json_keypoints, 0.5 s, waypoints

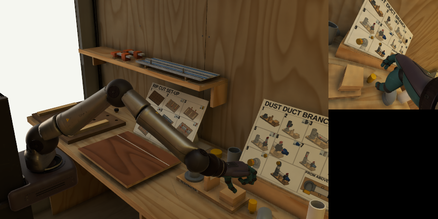R 535 -563 130, 37 -15 -92, 84 -36 40, 51, tips 15 14 124, 24 80 125, 7 80 125, -10 40 66, -21 39 60. Base. Camera -321 -1115 811, 61 70 -37, 75 -66 -1
{"arm": {"points": [490.2, -544.8, 239.7, 504.7, -550.3, 115.5, 564.6, -575.9, 144.0], "thumb": [15.2, 13.8, 124.4], "index": [23.5, 80.2, 125.1], "middle": [6.6, 79.8, 125.3], "ring": [-9.8, 40.4, 66.2], "little": [-21.4, 38.8, 59.7]}, "base": [0.0, 0.0, 0.000]}

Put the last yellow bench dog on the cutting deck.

{"arm": {"points": [531.0, -566.5, 189.2, 545.9, -572.9, 65.0, 605.8, -599.1, 94.1], "thumb": [15.3, 13.6, 124.4], "index": [23.5, 80.7, 125.1], "middle": [6.6, 79.9, 125.3], "ring": [-9.8, 40.2, 65.6], "little": [-21.2, 38.8, 59.7]}, "base": [0.0, 0.1, 0.000]}
